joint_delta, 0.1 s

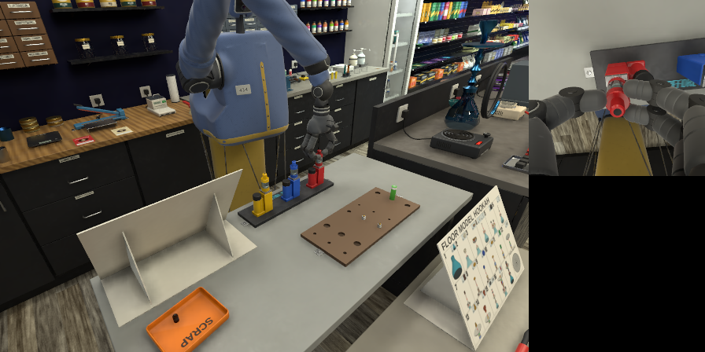R joints 129 1 -123 125 -43 16 -63, 513 109 136, 0 0 -100, 4 -100 0, 17, tips 0 -22 159, 15 16 160, -15 18 160. Torso joints 688. Base. Camera 1379 -538 640, -80 37 -48, 44 89 -5

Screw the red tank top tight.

R484510517500477496737485t500506497i500495497m500494498 B500500500
